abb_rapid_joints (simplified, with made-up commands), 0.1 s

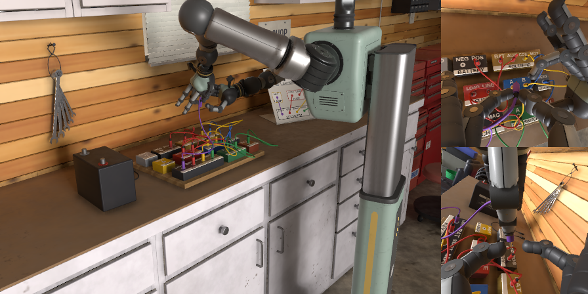R joints 80 53 -107 115 11 -3 130, 592 -9 240, 50 84 -18, 76 -33 56, 20, tips 0 -20 129, 23 102 130, 0 18 131, -23 100 131. L joints 120 31 -117 113 -43 -1 -121, 585 22 256, 39 -39 -83, -46 -87 19, 5, tips 0 14 144, 23 -89 140, 0 -8 146, -23 -85 142. Torso joints 833. Base. Camera -320 1440 658, 47 -82 -33, -87 -49 -2
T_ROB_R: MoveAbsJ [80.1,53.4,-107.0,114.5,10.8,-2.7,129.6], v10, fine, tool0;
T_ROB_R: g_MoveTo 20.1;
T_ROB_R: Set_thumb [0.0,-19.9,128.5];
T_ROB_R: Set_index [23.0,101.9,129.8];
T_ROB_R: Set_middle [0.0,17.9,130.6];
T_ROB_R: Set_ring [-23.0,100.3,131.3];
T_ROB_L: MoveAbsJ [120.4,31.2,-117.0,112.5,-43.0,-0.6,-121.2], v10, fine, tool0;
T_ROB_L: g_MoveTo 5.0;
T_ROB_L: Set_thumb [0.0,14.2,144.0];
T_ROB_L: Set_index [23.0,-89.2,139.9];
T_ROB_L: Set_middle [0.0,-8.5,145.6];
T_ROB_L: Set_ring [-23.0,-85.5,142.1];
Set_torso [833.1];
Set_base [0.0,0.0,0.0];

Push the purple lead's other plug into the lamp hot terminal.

T_ROB_R: MoveAbsJ [80.2,55.1,-107.0,115.6,10.5,-2.2,129.4], v80, fine, tool0;
T_ROB_R: g_MoveTo 20.3;
T_ROB_R: Set_thumb [0.0,-19.7,128.6];
T_ROB_R: Set_index [23.0,102.6,129.1];
T_ROB_R: Set_middle [0.0,18.2,130.7];
T_ROB_R: Set_ring [-23.0,102.3,129.3];
T_ROB_L: MoveAbsJ [120.5,30.7,-118.6,106.9,-48.0,7.0,-118.3], v300, fine, tool0;
T_ROB_L: g_MoveTo 0.0;
T_ROB_L: Set_thumb [0.0,-8.9,132.6];
T_ROB_L: Set_index [23.0,-90.2,139.2];
T_ROB_L: Set_middle [0.0,24.3,124.2];
T_ROB_L: Set_ring [-23.0,-86.0,141.8];
Set_base [0.0,-0.1,0.0];
